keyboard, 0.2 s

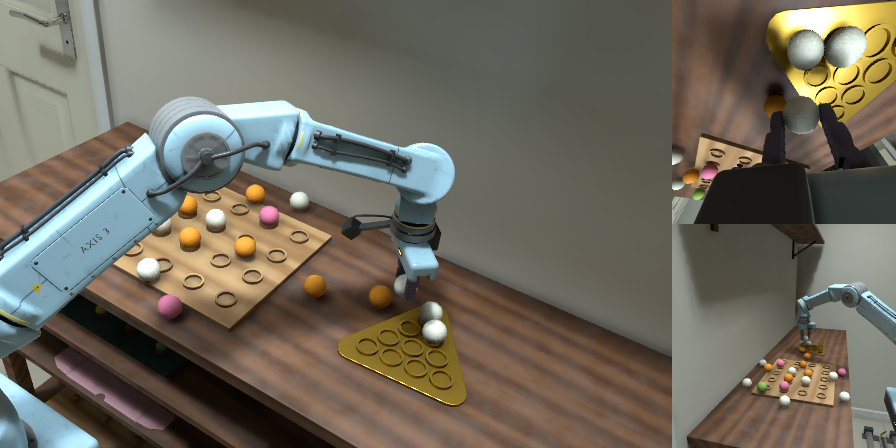R 164 675 788, 0 100 1, 19 1 -98, 35. Base. Camera 758, 5 59 80, 100 -8 0

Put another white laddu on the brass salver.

> d11 f8 s18 e4 x3
